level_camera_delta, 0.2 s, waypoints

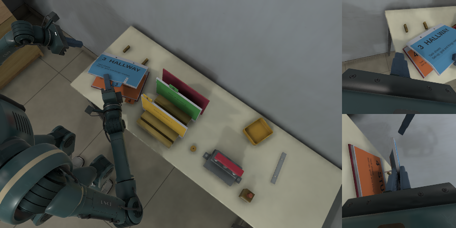R -204 858 447, -24 4 97, 1 -100 4, 7. L -322 832 584, 63 71 32, 46 -1 -89, 0. Base. Camera 1755, 6 94 33, 100 -6 0

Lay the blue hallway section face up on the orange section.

R500514500505499498493 L500500500500500500501 B500500500
